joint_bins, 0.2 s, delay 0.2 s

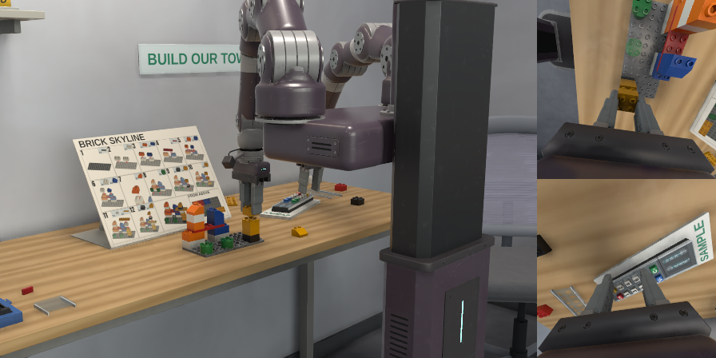R joints 26 76 15 46 8 33 -30, 568 -417 846, 17 0 -98, 3 100 0, 47. L joints -32 48 38 71 -1 22 -59, 416 -33 873, 1 0 -100, 100 -2 1, 30. Torso joints 825. Base. Camera -775 1046 1261, 71 -68 -19, -69 -72 -1

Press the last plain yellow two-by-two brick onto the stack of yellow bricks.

128 128 128 128 128 128 128 127 128 130 128 127 129 128 128 2 128 128 128 128
